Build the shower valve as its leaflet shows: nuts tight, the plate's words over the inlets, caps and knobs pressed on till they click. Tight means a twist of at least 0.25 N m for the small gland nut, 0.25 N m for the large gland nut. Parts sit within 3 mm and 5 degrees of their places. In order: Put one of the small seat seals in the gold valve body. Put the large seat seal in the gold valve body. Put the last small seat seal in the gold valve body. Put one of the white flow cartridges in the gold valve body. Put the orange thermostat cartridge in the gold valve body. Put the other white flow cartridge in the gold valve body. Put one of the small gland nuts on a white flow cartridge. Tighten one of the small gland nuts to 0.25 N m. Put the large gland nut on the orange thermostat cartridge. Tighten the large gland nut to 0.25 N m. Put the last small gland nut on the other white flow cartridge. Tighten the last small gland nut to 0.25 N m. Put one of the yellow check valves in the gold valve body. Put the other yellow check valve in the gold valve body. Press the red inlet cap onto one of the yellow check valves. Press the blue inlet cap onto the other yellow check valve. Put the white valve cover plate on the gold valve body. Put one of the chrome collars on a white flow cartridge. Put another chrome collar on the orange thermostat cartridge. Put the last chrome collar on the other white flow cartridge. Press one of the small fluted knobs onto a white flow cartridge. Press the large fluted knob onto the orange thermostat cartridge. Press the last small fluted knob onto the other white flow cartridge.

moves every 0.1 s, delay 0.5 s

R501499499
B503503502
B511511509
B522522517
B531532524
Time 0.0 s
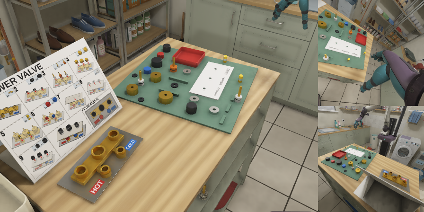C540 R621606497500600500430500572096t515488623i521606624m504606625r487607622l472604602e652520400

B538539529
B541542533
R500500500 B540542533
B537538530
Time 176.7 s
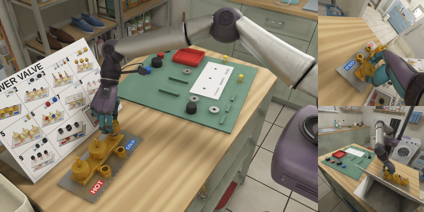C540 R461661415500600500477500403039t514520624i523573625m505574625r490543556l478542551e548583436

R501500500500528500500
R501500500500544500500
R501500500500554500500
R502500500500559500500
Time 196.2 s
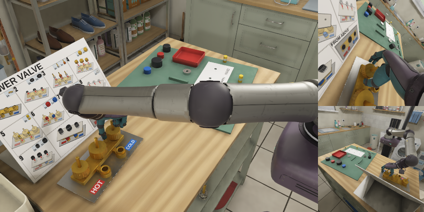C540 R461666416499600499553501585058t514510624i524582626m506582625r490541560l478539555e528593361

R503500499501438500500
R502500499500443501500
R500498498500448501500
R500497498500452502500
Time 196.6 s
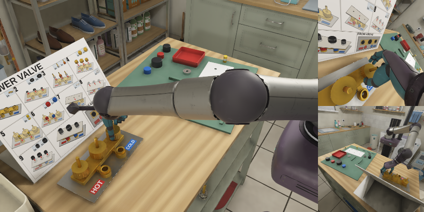C540 R461666416500600499481501598056t515512624i524582626m506582625r490540565l478539559e536577347

R499496498500454502500e524486607
R499495499499455502500e526501605
R499495499499453501500e528516604
R499495500499449501500
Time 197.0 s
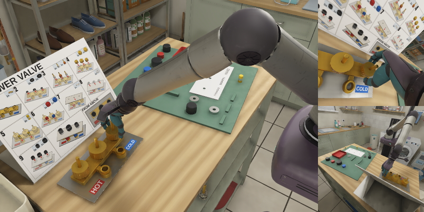C540 R462667416502600500417502556056t515512624i524582626m506582625r490540566l479539559e542553374

R499495501499445501500
R499495503498441502500e518555575
R500496503498439502500e505560553
R501497502498437501500
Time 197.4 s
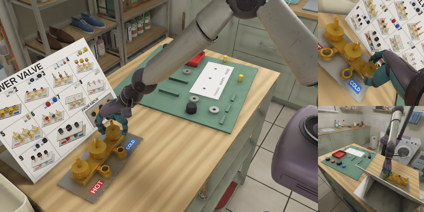C540 R462667415502600501400502505056t515512624i524582626m506582625r490540566l479539559e550551408

R501498502499437501500
R501499502499436500500
R502499502499439500500
R502500501499445499500
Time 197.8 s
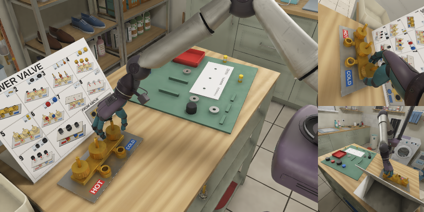C540 R461666415501600501419501441056t515512624i524582626m506582625r490540566l479539559e556567435

R503499500499456499500
R503499500499473499500
hold
hold
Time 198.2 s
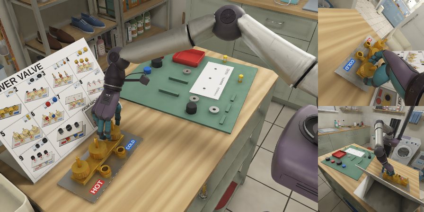C540 R461666416499600501481501402056t515512624i524582626m506582625r490540566l479539559e546586434

hold
hold
R502500500t500505500i500495500m500495500
R502501500
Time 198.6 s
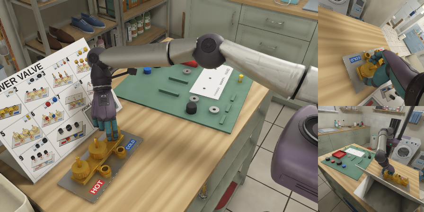C540 R461666416499600500519500402056t515512624i524582626m506582625r490540566l479539559e537597425

R502501500501500500500t500505500i500495500m500495500
Rt500504500i500495500m500495500
Rt500504500i500495500m500495500
R502499500500500500500i500499500m501500500
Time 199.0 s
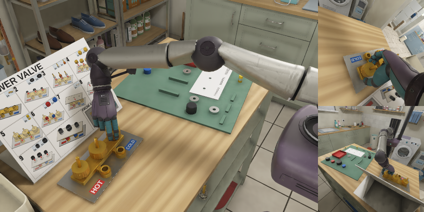C540 R461666416500600500521500402054t515513624i524581626m506581626r490540566l479539559e536598423

Rt500506499i499496499m500497499
R502499501500502500500t501520496i499489498m500490497r500500498l500500498
R502499500500513500500t503533490i498482496m499482494r500500497
R502498500500528500500t503535489i498481496m499482494l501500497
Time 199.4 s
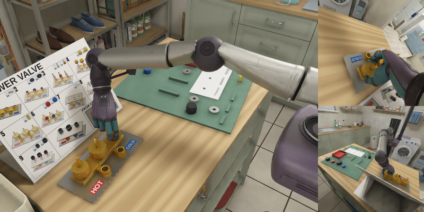C540 R461666416500600500521500402044t515518624i524576626m506576626r490540566l479539559e536598423

R501498500500544501500t504536488i498480495m499480493r500500497
R501498500500555501500r500500497l501501498
R501498500500561501500m500481494l500500498
R501498500499563501500t503536488r500500497l500500498
R501499500500563501500
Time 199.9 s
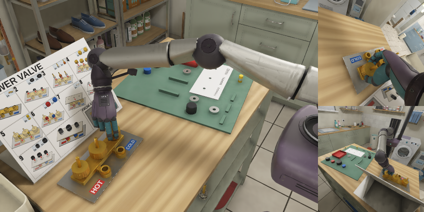C540 R461666416500600501513501401040t515520624i524575625m506575625r490540564l479539558e537597424

R502499500500563501500t502533489i497483496m500484495r500501497l500501498
R502500500500561501500t503537487i497482495m500482494l500501498
R502500500500559501500r500501498l500501498
R501500501501554501500r500501498
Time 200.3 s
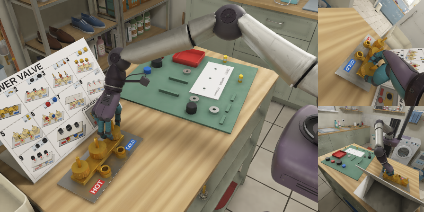C540 R461666416501600501451501413040t516520624i525574625m506574625r490540561l479540555e550581437

R501500501501549501500l500501499
R501500501501546500500e471486395
R501500501501544500500r499502499
R501500501501544500500e477516391
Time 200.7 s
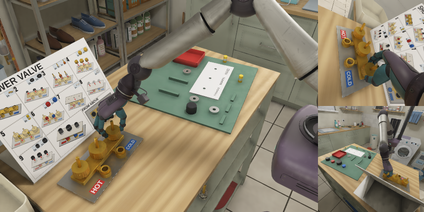C540 R462666415501600500405501469040t514520624i524574625m507574625r490541558l479540552e556562431

R501500501502546500500e481530394
R501500502502552499500
R500499502502558499500
R500498501502561499500
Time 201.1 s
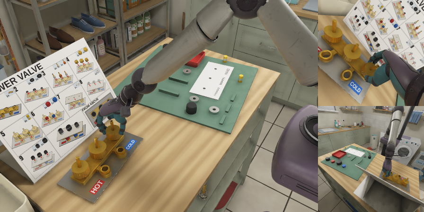C540 R462666415501600499404501528039t515520624i525574625m507574625r490541556l478541551e548550400

R500498501502563500500
R501498501502563499500
R501499501502563499500
R501499501501563499500t506538487i498484496m499484494
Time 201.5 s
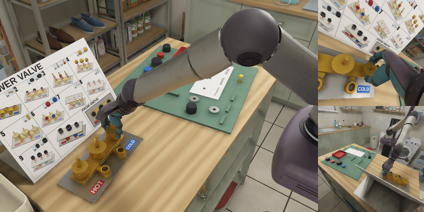C540 R461666415500600498442502582040t516519624i525573625m507573625r490543556l478542551e540562357

R501499501501561499500
R502499501501555498500
R502499501500544498500t509538487m499483494
R502498501500528499500
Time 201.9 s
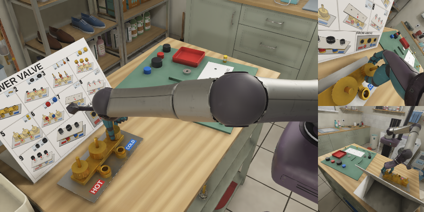C540 R461666415499600499514501599040t513518624i524572625m507573625r490543556l478542551e534583349

hold
Rt511538487i497483496m500482494
hold
hold
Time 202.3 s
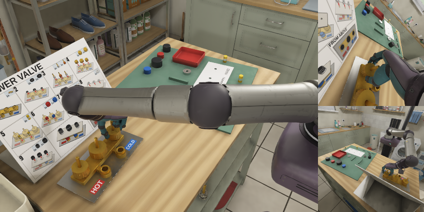C540 R461667416499600501572500569039t511519624i524572625m506574625r490543556l478542551e526597368

R502498501t506527493i499487497m500487496
R502497501t501508499i500496499m500496499
Rt499499500i500501500m500501500
R502498501500497499500t499497500i500503500m500503500
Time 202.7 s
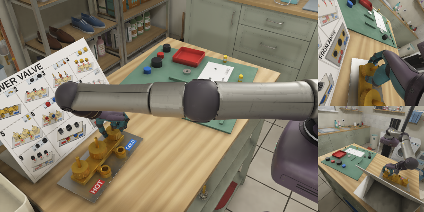C540 R461666415499600500580500560040t514519624i524573625m506574625r490543556l478542551e525600373

R502498500500485499500t500495500i500505500m500505500
R502499499500470499500t501492500i500509500m501510500r500499502l500499504
R502499498500454500500t502493500i500506500m501505500r500498506l500499503
R503499498500442500500t502497500r500499504l501498506e522462435
R503499499500436499500t501501500r500497504l501499504
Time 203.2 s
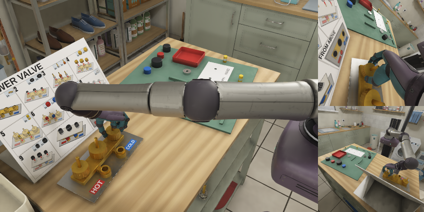C540 R461666416499600501580500560043t513517624i524574625m505575626r490543556l478542551e525599373

R503499499501433499500r500498504l500500503
R503499499501433500500t500502500l500500502
R503500499501433500500
R503500499501436500500r500501502
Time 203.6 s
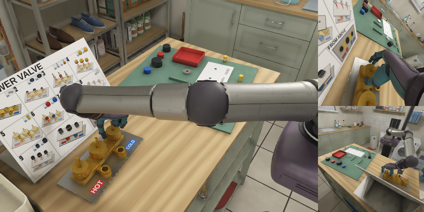C540 R461666416499600500560500580058t514510625i524582625m506583626r490542558l478541554e527593362

R502501499501439500500l501500501
R501500498500444501500
R501498497500449501500
R500497497500452501500e521474607
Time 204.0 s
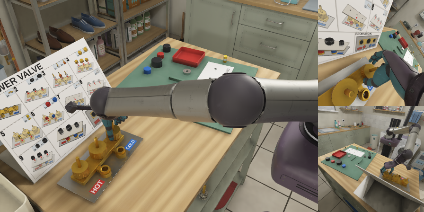C540 R461666416500600499487501599057t515511624i524582625m506582626r490539564l478540558e536577347

R500496498500453501500e525490610
R499496499499454501500e527505609
R498495500499453502500e529518603
R499495500498448502500e528534598
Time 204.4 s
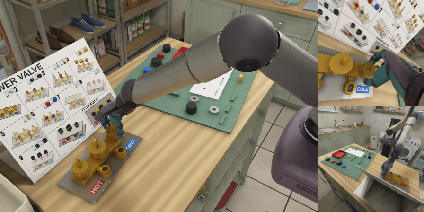C540 R462667416502600500419502559056t515511624i524582625m506582626r490540566l479540559e543553376

R499495500498441501500e524550589
R499495502498436501500e514561572
R500496503498434501500e500565548
R501497503498433501500
